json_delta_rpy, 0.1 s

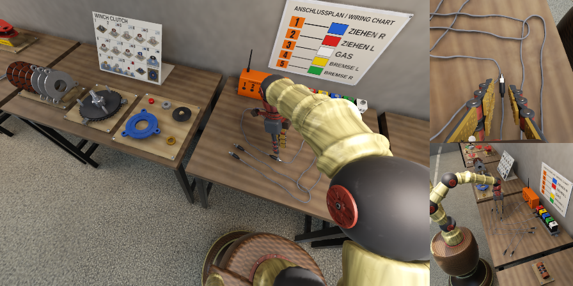R 486 122 94, -6 -34 -94, -99 17 0, 25. Base. Camera 39 219 740, 48 20 -85, 38 -93 0

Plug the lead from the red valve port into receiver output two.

{"arm": {"position": {"x": 0.0, "y": -0.2, "z": -3.5}}}
